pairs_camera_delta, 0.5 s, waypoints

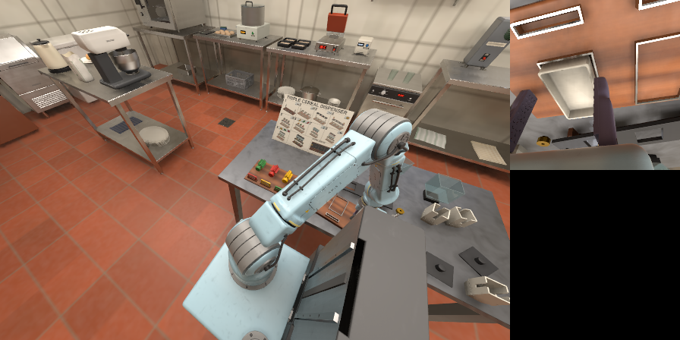R 459 202 768, -1 65 76, -78 -47 40, 66. Base. Camera 778, 0 -65 -76

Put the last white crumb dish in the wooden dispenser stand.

position x=-1 y=-52 z=+29 rotation rx=-4.1 ry=-15.9 rz=-15.8 grip=-46 | base forward=+0 left=+0 turn_left=+0.0
